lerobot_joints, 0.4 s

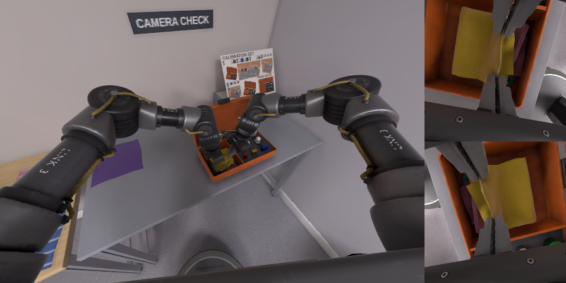R joints 95 23 -116 89 -52 11 46, 573 -139 100, 2 26 -96, 93 34 12, 3. L joints 93 -4 -111 83 -58 -5 107, 540 -66 98, 18 -19 -96, -93 -35 -11, 3. Torso joints 811. Base. Head -5 46. Camera 130 -7 658, 69 -6 -72, -9 -100 0
{"right_j1.pos": 95.4, "right_j2.pos": 23.4, "right_j3.pos": -116.0, "right_j4.pos": 88.5, "right_j5.pos": -51.5, "right_j6.pos": 10.6, "right_j7.pos": 46.2, "right_grip.pos": 3, "left_j1.pos": 93.0, "left_j2.pos": -4.4, "left_j3.pos": -111.4, "left_j4.pos": 82.8, "left_j5.pos": -57.6, "left_j6.pos": -4.6, "left_j7.pos": 107.5, "left_grip.pos": 3, "t1.pos": 810.8, "forward.pos": 0.0, "left.pos": 0.0, "turn_left.pos": 0.0, "pan.pos": -5.0, "tilt.pos": 46.1}

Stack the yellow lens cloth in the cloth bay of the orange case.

{"right_j1.pos": 91.2, "right_j2.pos": 24.8, "right_j3.pos": -117.9, "right_j4.pos": 90.4, "right_j5.pos": -46.7, "right_j6.pos": 4.8, "right_j7.pos": 45.0, "right_grip.pos": 2, "left_j1.pos": 88.9, "left_j2.pos": -6.0, "left_j3.pos": -113.7, "left_j4.pos": 82.6, "left_j5.pos": -56.0, "left_j6.pos": -10.2, "left_j7.pos": 108.0, "left_grip.pos": 0, "t1.pos": 812.7, "forward.pos": 0.0, "left.pos": 0.0, "turn_left.pos": 0.0, "pan.pos": -5.0, "tilt.pos": 46.1}
